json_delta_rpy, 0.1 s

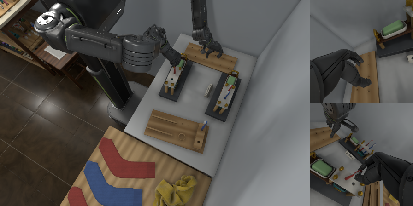R 398 64 222, 2 -1 -100, 100 4 2, 3, tips 14 27 104, 14 50 106, 5 37 56, -8 34 50, -18 34 45. L 555 270 122, 1 0 -100, -87 -50 0, 50, tips 12 -8 105, 20 -71 105, 5 -71 106, -8 -34 55, -18 -32 50. Base. Camera 613 -443 978, -25 32 -92, 88 46 -8

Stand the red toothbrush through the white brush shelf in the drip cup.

{"right": {"position": {"x": -0.4, "y": -0.1, "z": -3.7}, "grip": 0.00}, "left": {"grip": 0.63}}
